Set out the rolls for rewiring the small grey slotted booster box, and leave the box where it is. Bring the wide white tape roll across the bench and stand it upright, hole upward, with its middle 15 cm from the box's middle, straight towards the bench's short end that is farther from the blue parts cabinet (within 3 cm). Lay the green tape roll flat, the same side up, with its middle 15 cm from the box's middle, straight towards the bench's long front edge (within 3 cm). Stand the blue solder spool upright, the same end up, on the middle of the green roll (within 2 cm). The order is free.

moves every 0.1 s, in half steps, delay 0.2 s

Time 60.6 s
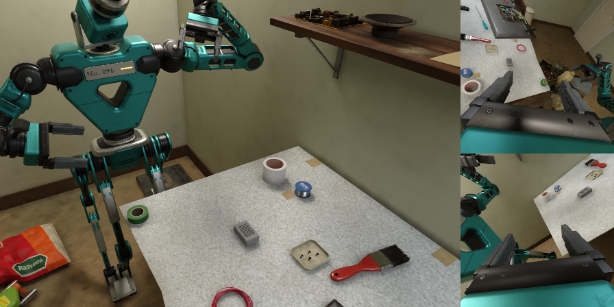C533 R408614431584533544530539413094e313639443 L479571487494553415402479494094e523595564

hold
L510506498500498500500
L527516495501496498500
L548530492503494499500
L567542489504492497500
L581552487506490496500e480584482
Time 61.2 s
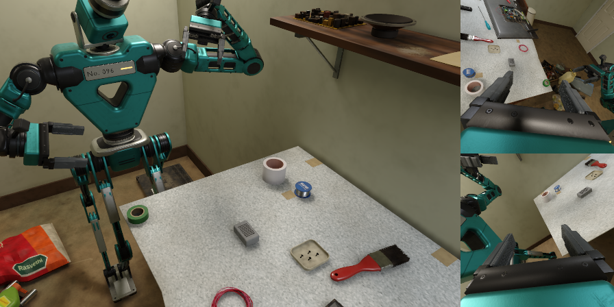C533 R407614431584533544530539413094e313639443 L483574486496553416402480492094e523599561

L587556488506486496500e470566521
L587558488507484494500e469556532
L587560488505484494500e467556518
L585564489505484494500
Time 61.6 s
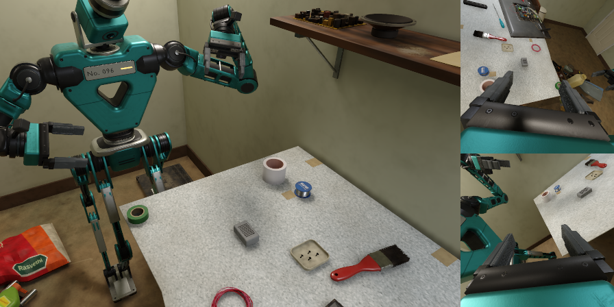C533 R408614431584533544530539413094e313639443 L498583484502556417403482485094e519617558

L581570492507484494500
L575574496508484493500
L568580497508484493500
L561586498507482494500
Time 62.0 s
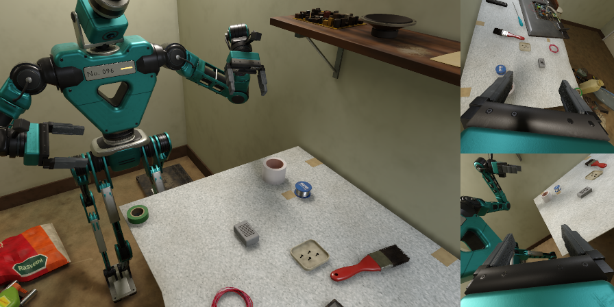C533 R408614431584533544530539413094e313639443 L518600481515560421405487472094e511629561

L555590501507482494500
L544594505507484494500
L534598507505486494500
L524598509505486494500
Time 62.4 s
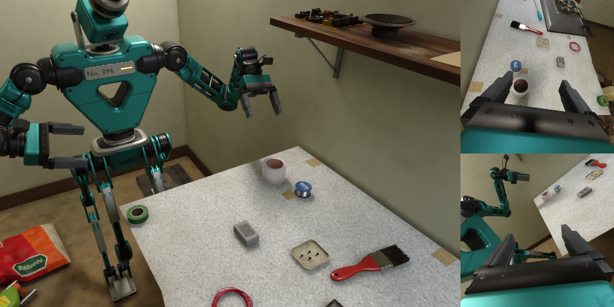C533 R408614431584533544530539413094e313639443 L531619481527563427409492460094e501640564

L516600514507486494500
L507598514506486496500
L499592515504488497500
L496574514502492496500
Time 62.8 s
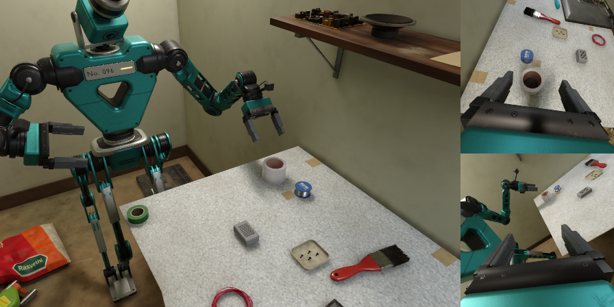C533 R408614431584533544530539413094e313639443 L536641484536565434413498450094e487648570

L496550509
L496528505
hold
hold
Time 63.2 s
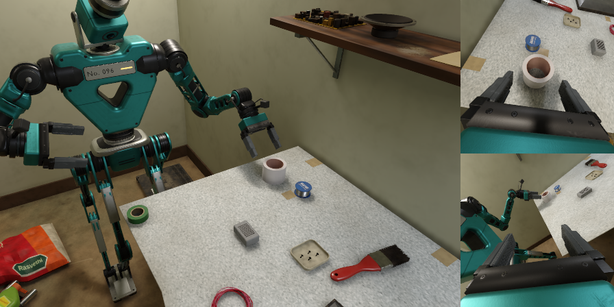C533 R408614431584533544530539413094e313639443 L535655486541565436416500446094e474652574

hold
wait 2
L503502499
L509514486502500501500
L517528473
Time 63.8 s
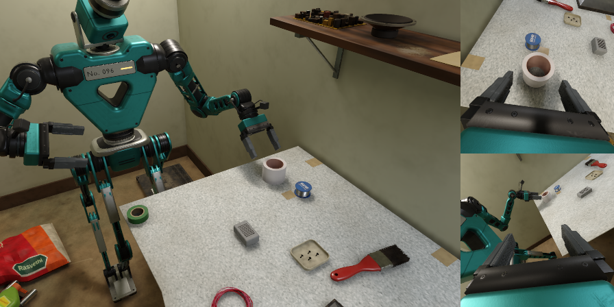C533 R408614431584533544530539413094e313639443 L535655486541566436416500446094e473652574

L525540461
L528546455e509514458
L523540460e507514461
L518528471
